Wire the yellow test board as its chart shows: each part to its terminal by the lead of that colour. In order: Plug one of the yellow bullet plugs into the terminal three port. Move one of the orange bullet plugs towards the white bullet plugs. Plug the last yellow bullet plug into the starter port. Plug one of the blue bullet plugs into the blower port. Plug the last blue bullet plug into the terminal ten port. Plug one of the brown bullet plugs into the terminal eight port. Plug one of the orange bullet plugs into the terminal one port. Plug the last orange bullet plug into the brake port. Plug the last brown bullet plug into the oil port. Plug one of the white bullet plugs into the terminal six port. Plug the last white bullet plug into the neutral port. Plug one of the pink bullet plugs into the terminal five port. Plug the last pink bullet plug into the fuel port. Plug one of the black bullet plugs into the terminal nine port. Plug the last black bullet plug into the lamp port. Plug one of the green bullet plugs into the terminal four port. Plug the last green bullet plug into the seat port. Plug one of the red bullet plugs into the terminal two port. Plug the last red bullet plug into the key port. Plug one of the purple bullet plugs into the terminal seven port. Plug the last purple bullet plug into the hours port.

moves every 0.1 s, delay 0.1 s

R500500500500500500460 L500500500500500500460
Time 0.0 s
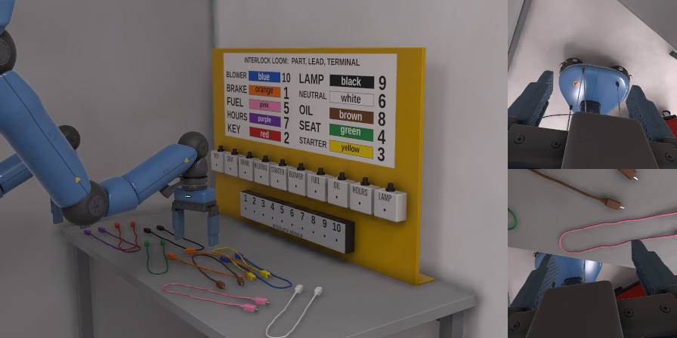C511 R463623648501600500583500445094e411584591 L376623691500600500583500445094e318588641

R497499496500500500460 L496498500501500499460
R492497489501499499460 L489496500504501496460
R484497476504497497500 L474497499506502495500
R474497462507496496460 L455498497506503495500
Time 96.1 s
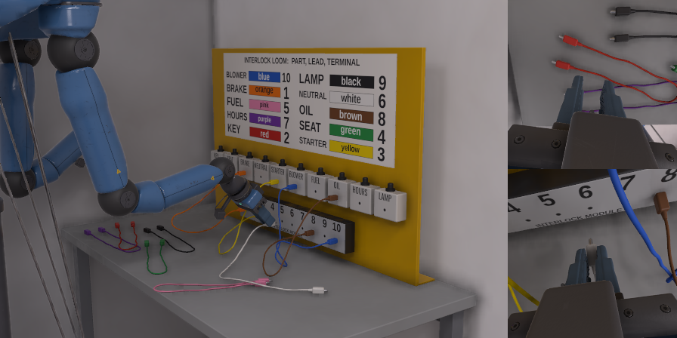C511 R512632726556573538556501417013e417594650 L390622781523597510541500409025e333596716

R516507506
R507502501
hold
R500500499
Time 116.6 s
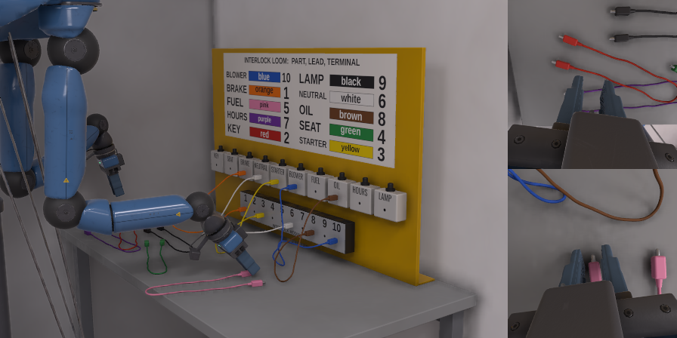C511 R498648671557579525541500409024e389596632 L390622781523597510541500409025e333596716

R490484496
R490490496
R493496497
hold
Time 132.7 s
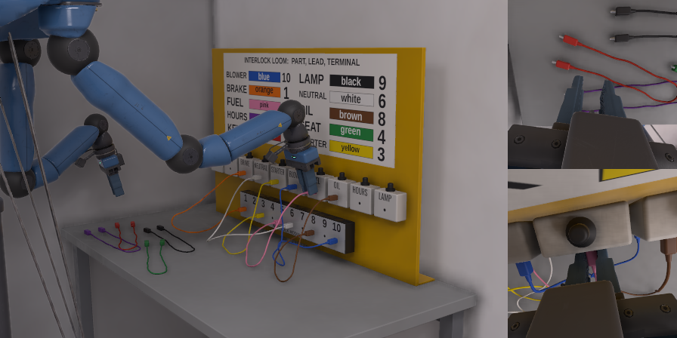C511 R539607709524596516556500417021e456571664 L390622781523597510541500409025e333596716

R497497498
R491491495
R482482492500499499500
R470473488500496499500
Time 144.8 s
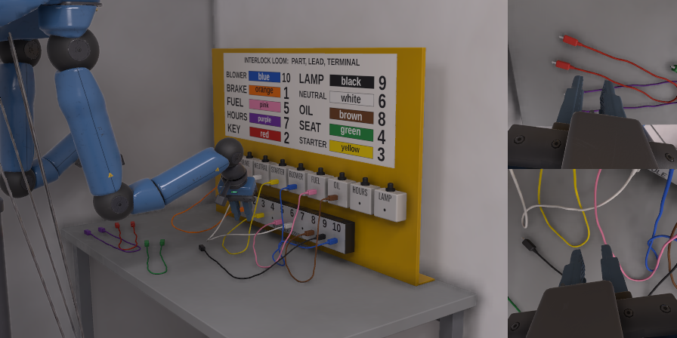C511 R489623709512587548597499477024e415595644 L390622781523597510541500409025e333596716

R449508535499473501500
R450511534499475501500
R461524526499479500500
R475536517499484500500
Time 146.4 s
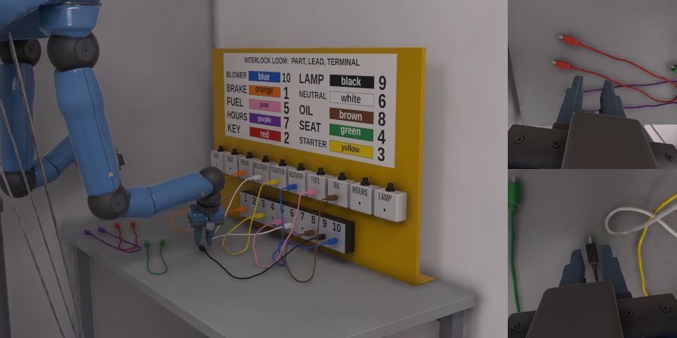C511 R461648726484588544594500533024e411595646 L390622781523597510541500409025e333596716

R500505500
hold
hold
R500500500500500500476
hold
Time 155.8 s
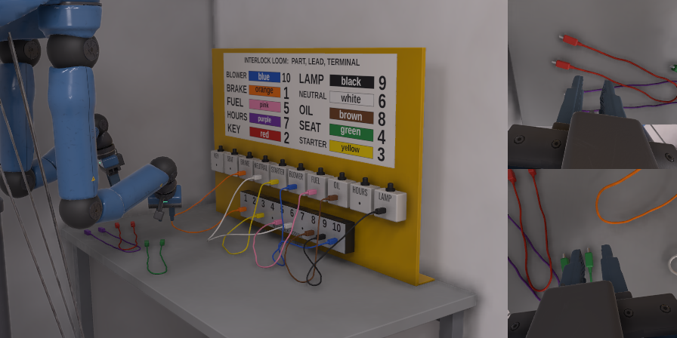C511 R432633742492574567599500512024e398597633 L390622781523597510541500409025e333596716

R496525503
R500513500
R500504500
hold
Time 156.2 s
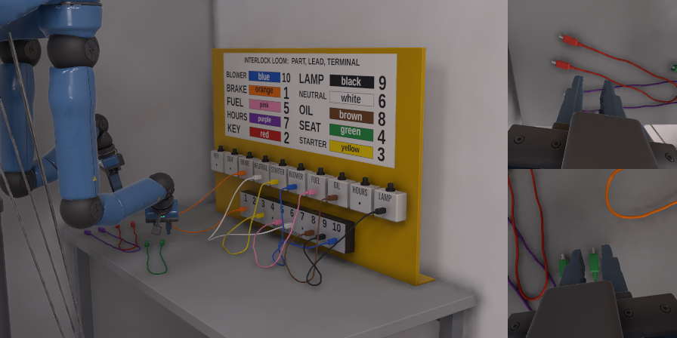C511 R430642744491573568599500514024e398597633 L390622781523597510541500409025e333596716

hold
R499503498
R499507496500502500500
R500512496501505500500
R500516498501506500500
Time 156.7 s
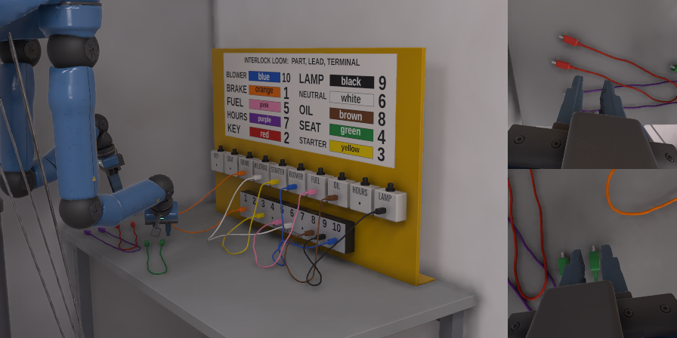C511 R429644743492573568599500512024e398597632 L390622781523597510541500409025e333596716

R500514499500505500500
R500510500
R500505500
hold
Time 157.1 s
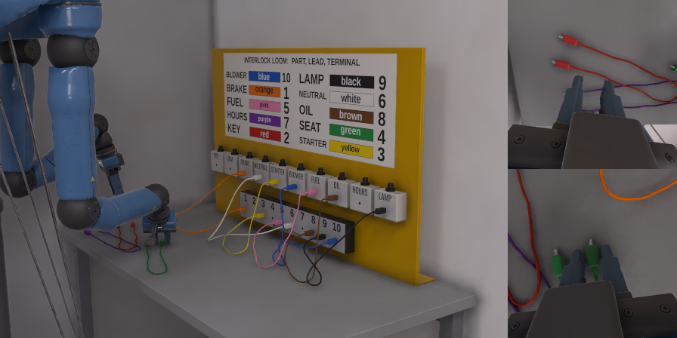C511 R429650743496573568600500506024e397597631 L390622781523597510541500409025e333596716

hold
R500500501500500500476
hold
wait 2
R500500500
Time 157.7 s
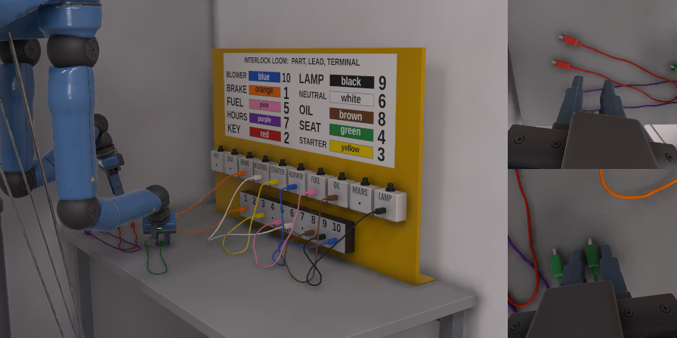C511 R429650743496573568600500506016e397597631 L390622781523597510541500409025e333596716

hold
R500499499
R500492499
R501481498
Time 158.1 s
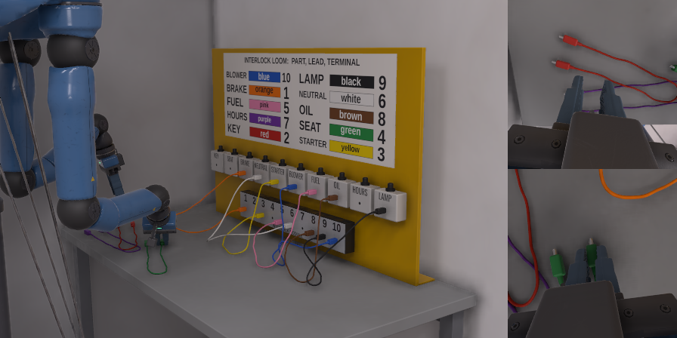C511 R429649743496573568600500506013e397597631 L390622781523597510541500409025e333596716

R503465496
R505451494500503500500
R507444493500510500500
R511445493500518500500
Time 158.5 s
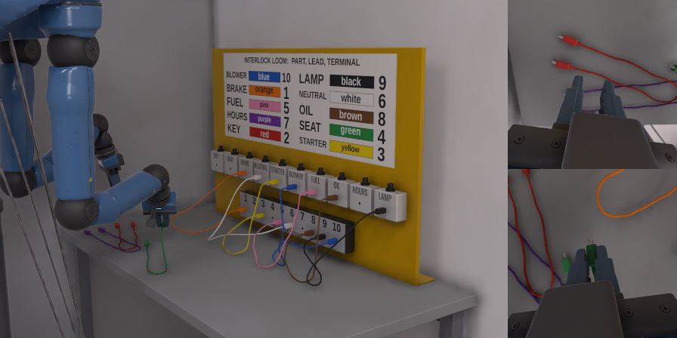C511 R431632740499573568600500502013e396597629 L390622781523597510541500409025e333596716

R526457494500524500500
R542471494500527500500
R552485494500529500500
R557497494500531500500
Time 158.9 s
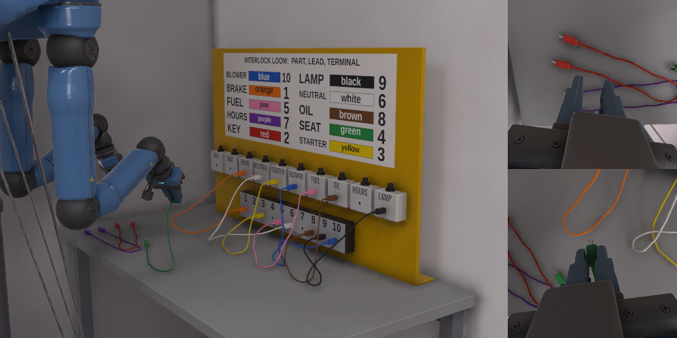C511 R445615737524573564594500465013e397597631 L390622781523597510541500409025e333596716

R559502494500531500500
R558504495499529500500
R557510501499526500500
R555517510499522499500
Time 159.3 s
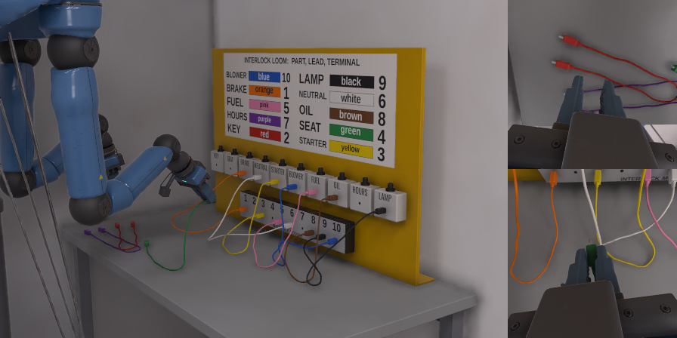C511 R470616735549573548569501428013e402597640 L390622781523597510541500409025e333596716

R552523519500514499500
R548527524500506500500
R545530524
R541529521
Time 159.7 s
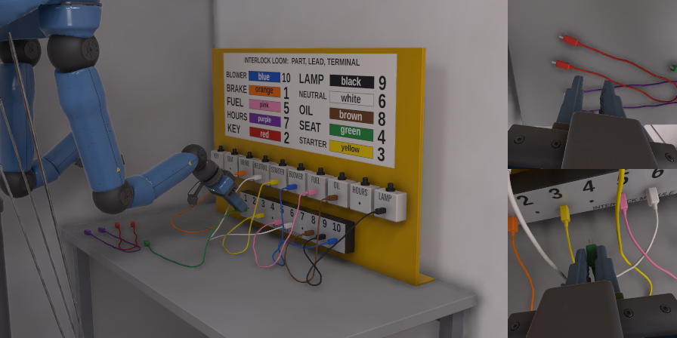C511 R492626744557573538555500417013e412594655 L390622781523597510541500409025e333596716

R531522514
R519514508
R508507503
hold
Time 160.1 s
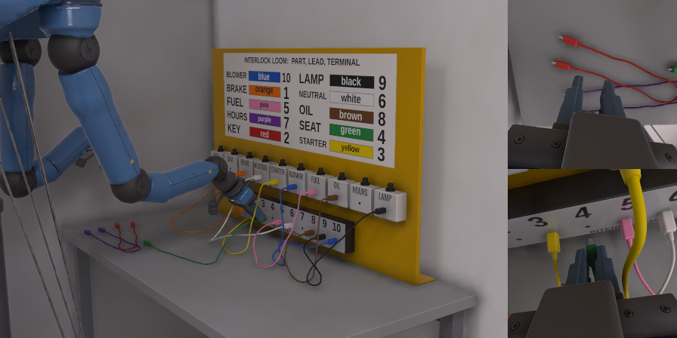C511 R505635749557573538556500417013e422589664 L391622781523597510541500409025e333596716

R499500500
hold
hold
hold
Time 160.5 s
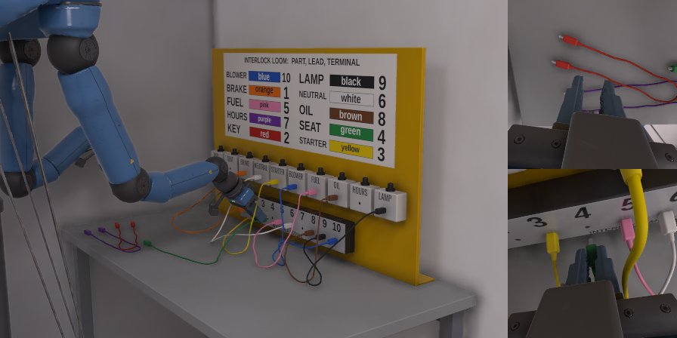C511 R504635749557573538556500417013e422589664 L390622781523597510541500409025e333596716

hold
R505500504
R509501507
R510501507
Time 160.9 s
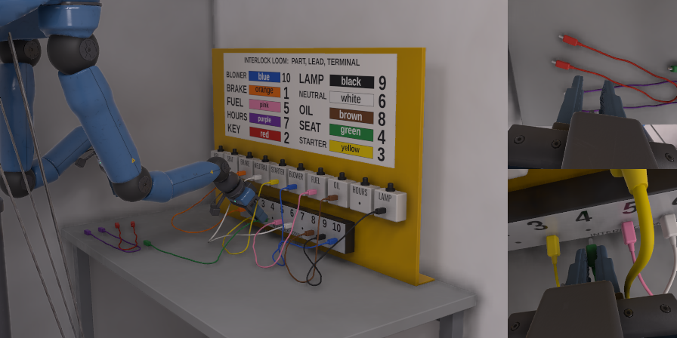C511 R506635751557573538556500417013e423588665 L390622781523597510541500409025e333596716

R509500506
R510499507
R513499509501500499500
R516499510
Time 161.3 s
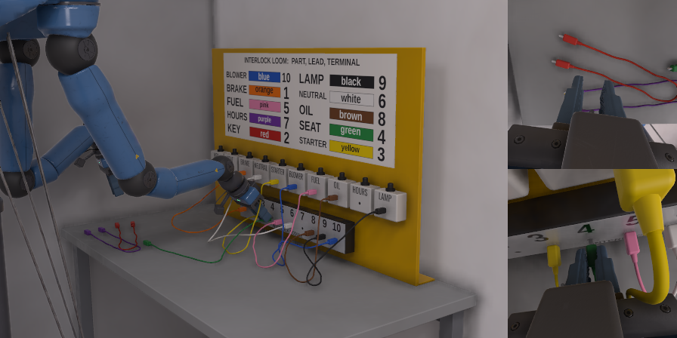C511 R509635753556574538556500417013e426586668 L390621781523597511541500409025e333596716

R513500508
R512500507
R511500506
R506500503
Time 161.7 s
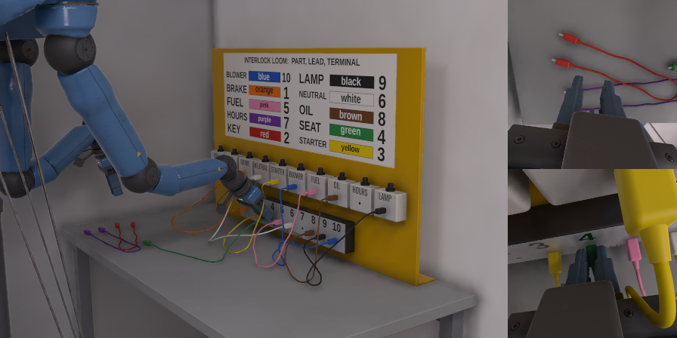C511 R510635753556574537556500417013e428584670 L389621781524597511541500409025e333596716

R501500500
R500500500
hold
hold
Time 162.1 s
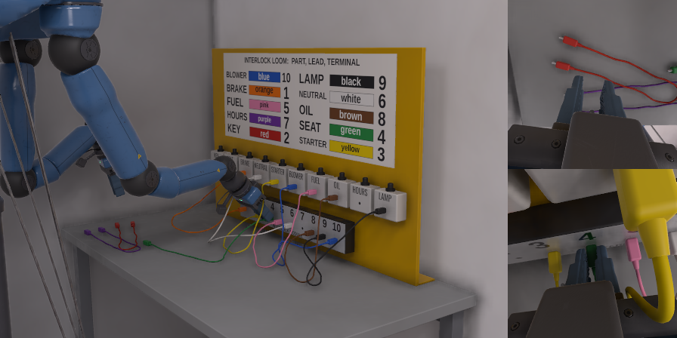C511 R510635753556573538556500417013e427586669 L391622781523597510541500409025e333596716

hold
R501500500500500499511
R501500500
hold
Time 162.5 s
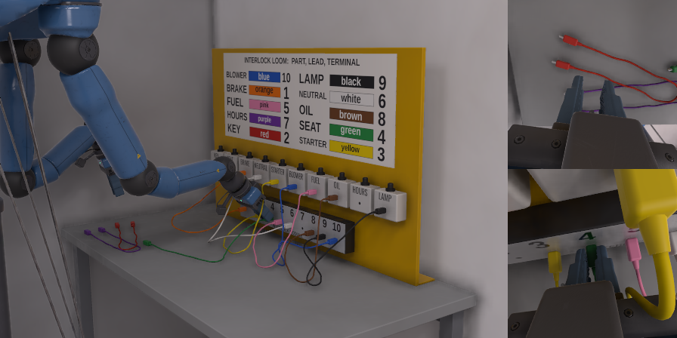C511 R510636753557573538556500417013e427586669 L390622781523597510541500409025e333596716

hold
R499499499
R493496495
R484491490
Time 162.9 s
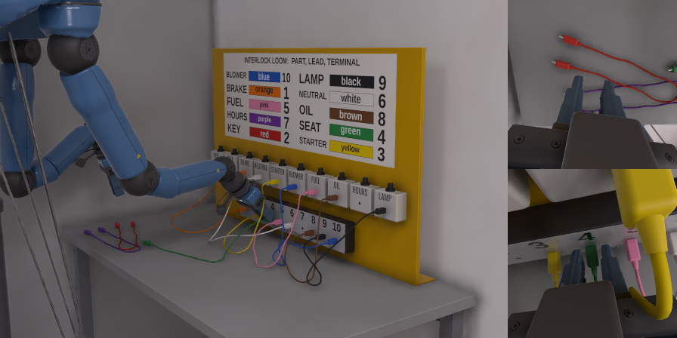C511 R510635753557573538556500417024e426586669 L390622781523597510541500409025e333596716

R471483482500498501500
R460477475500495501500
R452475474500487500500
R449477480499478501500
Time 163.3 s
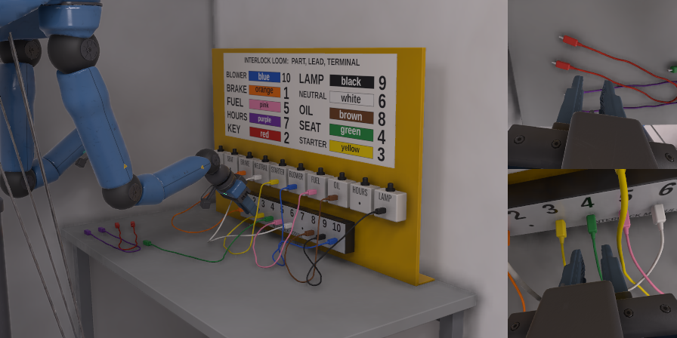C511 R495627744554573542561500421024e417592659 L390622781523597510541500409025e333596716

R449487501499471501500
R450498521499467501500
R448505524498465501500
R446506518498464501500
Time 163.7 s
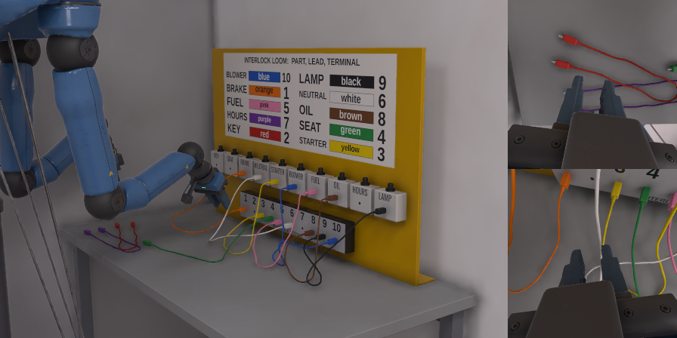C511 R473623746531574559589500454024e409595648 L390622781523597510541500409025e333596716

R444506508498463501500
R443504500499463501500
R443504494499464501500
R442505491498464500500
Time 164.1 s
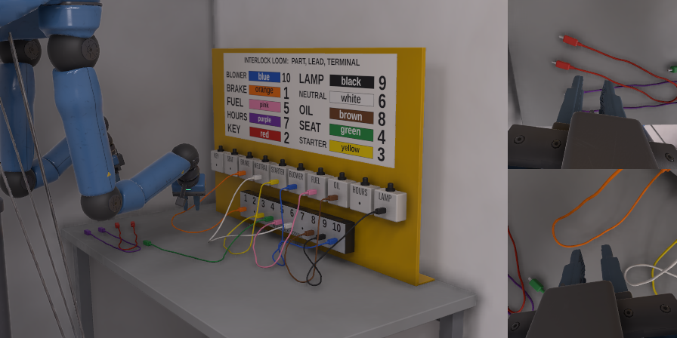C511 R449625749496576564600500507024e407596647 L390622781523597510541500409025e333596716

R441507490498465500500
R443511489498467500500
R453523490499472500500
R467535492499478500500
